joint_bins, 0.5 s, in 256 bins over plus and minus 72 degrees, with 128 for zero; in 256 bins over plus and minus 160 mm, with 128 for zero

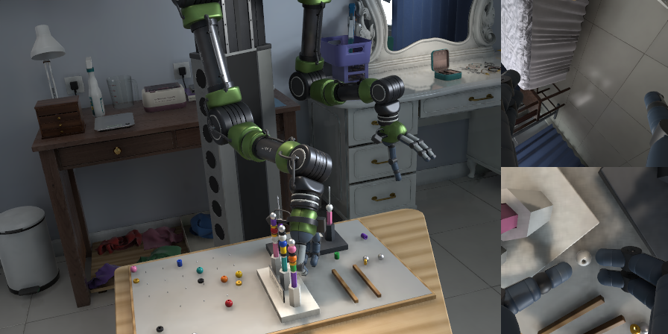R joints 4 12 81 -32 -69 -123, 577 -313 21, 0 1 -100, -56 83 1, 23, tips 0 -21 130, 12 19 130, -12 20 131. L joints 0 -18 119 -2 -100 -3, 438 224 68, 66 0 -76, -75 6 -65, 126, tips 0 75 145, 12 -74 147, -12 -74 147. Torso joints 641. Base. Camera 1346 -957 670, -77 52 -37, 59 81 -9

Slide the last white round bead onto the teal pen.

128 128 127 127 129 129 46 128 128 128 128 128 128 128 128 128 128 128 128 128 128 128 255 128 128 128 128 128 128 128 128 128 128 128 128 128
